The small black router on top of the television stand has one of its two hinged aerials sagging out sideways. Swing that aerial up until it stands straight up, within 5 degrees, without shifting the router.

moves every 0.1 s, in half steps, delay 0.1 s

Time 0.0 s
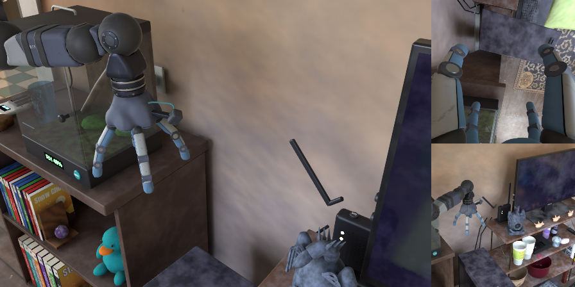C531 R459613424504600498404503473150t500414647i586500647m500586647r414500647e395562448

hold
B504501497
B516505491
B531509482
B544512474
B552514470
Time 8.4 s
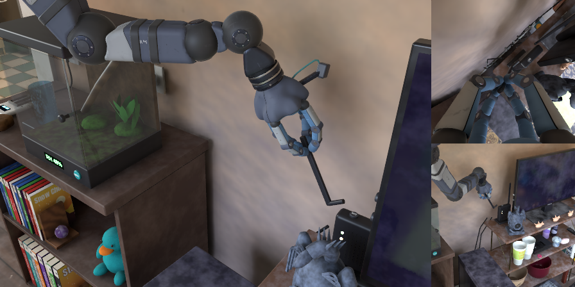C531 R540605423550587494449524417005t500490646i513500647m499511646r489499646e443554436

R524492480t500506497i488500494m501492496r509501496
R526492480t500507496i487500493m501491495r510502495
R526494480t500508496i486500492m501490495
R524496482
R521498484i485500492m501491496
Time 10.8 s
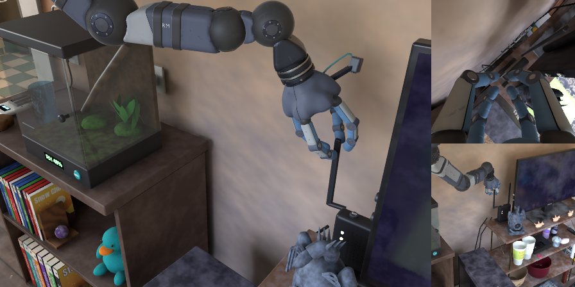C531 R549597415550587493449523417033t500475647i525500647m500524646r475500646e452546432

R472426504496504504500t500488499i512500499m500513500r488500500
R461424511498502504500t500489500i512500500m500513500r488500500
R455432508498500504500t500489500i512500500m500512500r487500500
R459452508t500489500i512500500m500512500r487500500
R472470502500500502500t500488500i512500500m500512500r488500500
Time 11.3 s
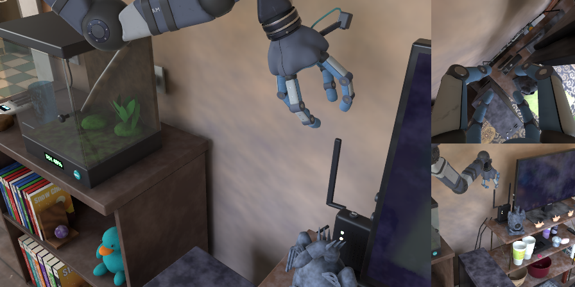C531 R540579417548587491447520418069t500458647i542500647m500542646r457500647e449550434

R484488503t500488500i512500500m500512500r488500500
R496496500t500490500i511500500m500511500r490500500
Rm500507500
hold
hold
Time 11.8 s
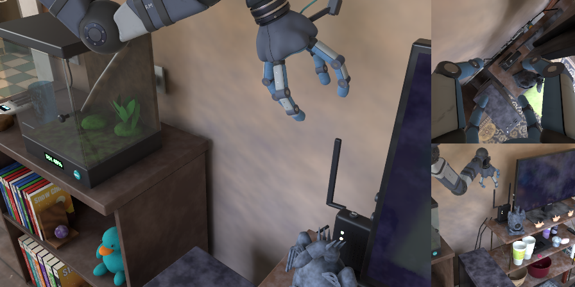C531 R537576418547588491447520418098t500443647i557500647m500557647r443500647e448550434

hold
hold
hold
hold
hold
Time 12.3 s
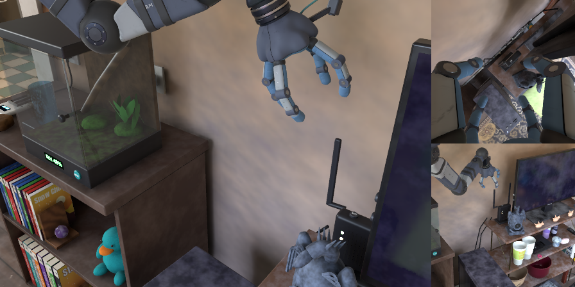C531 R537576418547588491447520418099t500443647i558500647m500558647r442500647e448550434

hold
hold
hold
hold
hold
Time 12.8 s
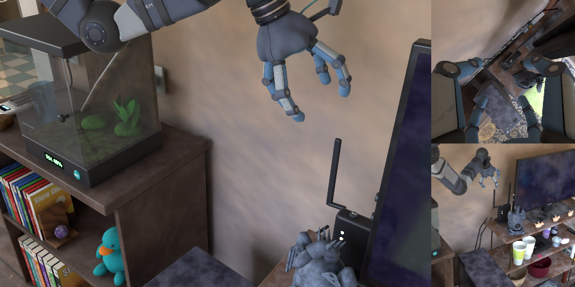C531 R537576418547588491447520418099t500443647i558500647m500558647r442500647e448550434

done
